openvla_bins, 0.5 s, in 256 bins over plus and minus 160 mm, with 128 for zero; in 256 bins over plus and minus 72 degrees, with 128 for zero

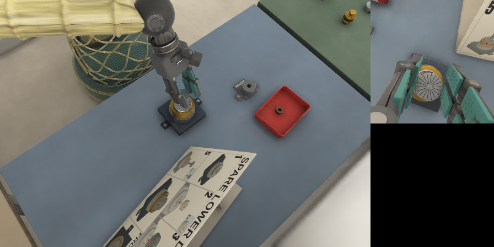R 1 -79 724, 29 64 71, -70 65 -30, 36. Camera 776, 4 -39 -92

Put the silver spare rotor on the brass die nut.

127 133 139 128 128 128 48
